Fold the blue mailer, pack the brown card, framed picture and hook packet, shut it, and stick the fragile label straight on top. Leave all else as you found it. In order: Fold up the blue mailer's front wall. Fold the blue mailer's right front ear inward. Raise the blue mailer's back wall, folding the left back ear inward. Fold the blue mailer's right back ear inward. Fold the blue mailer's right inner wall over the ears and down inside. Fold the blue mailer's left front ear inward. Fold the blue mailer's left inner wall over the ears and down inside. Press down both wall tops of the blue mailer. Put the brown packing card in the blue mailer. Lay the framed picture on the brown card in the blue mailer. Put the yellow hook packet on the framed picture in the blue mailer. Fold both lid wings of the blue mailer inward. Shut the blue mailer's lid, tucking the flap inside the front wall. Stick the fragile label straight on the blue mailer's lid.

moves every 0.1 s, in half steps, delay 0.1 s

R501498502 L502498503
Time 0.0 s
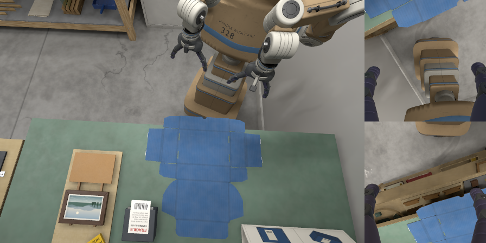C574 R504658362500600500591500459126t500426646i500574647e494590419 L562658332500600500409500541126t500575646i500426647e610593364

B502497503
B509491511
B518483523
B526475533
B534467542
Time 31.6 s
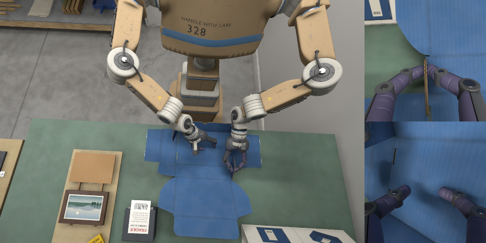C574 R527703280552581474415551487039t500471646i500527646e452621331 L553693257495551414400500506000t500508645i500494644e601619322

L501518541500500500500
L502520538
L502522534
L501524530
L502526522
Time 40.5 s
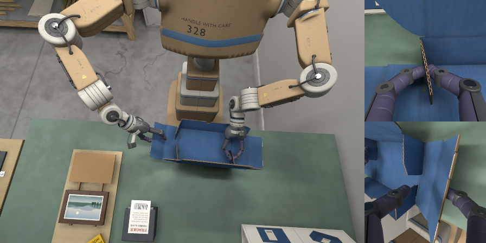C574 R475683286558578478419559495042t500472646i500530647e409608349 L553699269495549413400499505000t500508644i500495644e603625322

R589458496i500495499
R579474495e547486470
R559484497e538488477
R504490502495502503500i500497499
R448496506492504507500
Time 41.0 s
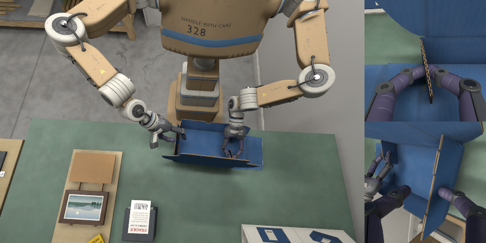C574 R495674284557579478418557495038t500472646i500526647e420602342 L553699269495549413400500505000t500508644i500495644e603626323

R411502507493506509500i500498499
R399508502497508511500i500499499
R395512500503512512500 L500502504
R398512498504514511500i500501500 L500498504
R413510498503512510500i500503501 L500496504
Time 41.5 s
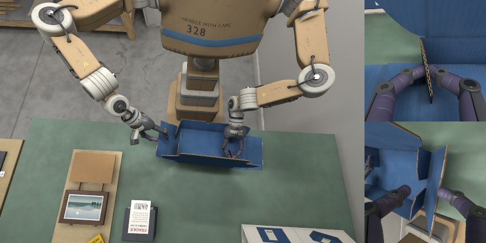C574 R473675285548583472413550499036t500472646i500524646e410601350 L553699269496550413400500505000t500508644i500495644e603626323

R425508498503510510500 L500492504
R444506501502508508500
R462502502501506506500
R482500501i500501500
R497498502
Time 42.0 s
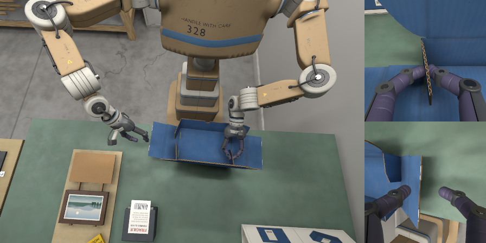C574 R455678284540587471411544507039t500472646i500527646e405601354 L553698269496550414400500505000t500508644i500495644e603626323

hold
hold
R492528507502500496500t500494500i500506500
R485560509504500491500i500507500
R486574508502500487500t500494500i500506500
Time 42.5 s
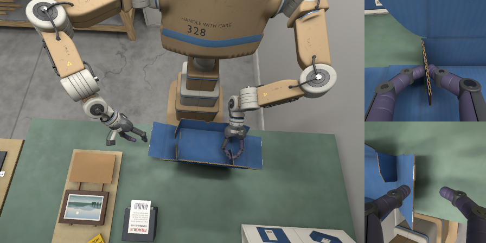C574 R453682285541587472411545508044t500469646i500530647e405602355 L553698269495550414400500505000t500508644i500495644e603626323

R497572507501500486500
R518546503499500482500t500499500
R542514500498500480500
R560482499497500479500
R571462497498500480500e509500488
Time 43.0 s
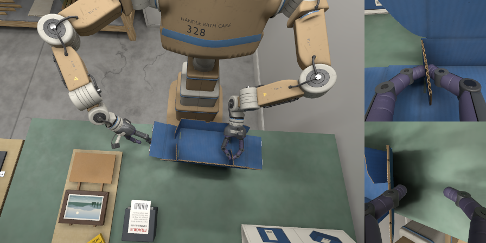C574 R457694285554579472419558508052t500465646i500534646e404614354 L553698269496550414400500505000t500508644i500495644e603626323

R577458496498500485500
R581464496498500489500
R581470496
R579476495
R572482496501500509500t500499500
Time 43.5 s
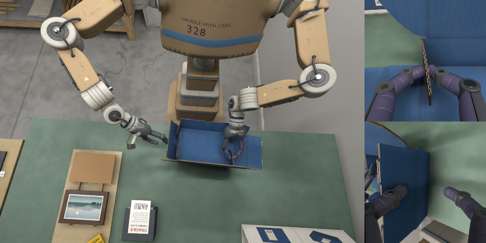C574 R477686283562573471426566508052t500466646i500534646e407613351 L553698269496550414400500505000t500508644i500495644e603626323

R565486496500500519500
R554492493493506532500
R545498490486510539500t500497501
R538504486481512542500
R534510487479512543500t500495501
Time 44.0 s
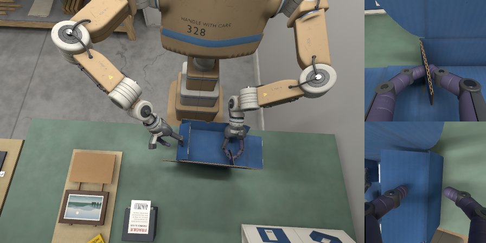C574 R491684280542583464413548508050t500467646i500534646e421607341 L553698269496550414400500505000t500508644i500495644e603626323

R530514487478510546500
R522520487480508545500t500496501
R517526490483506542500
R514530492488504538500
R507522496494502525500
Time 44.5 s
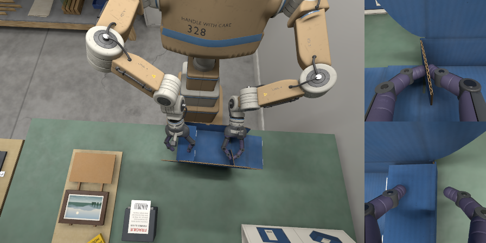C574 R497689276508585448402515509053t500464646i500534646e445603332 L553698269496550414400500505000t500508644i500495644e603626323

R500512500497502511500
R495502503500502500500
R493494504501500495500
R491490505502500492500t500499500
R491486505503500489500
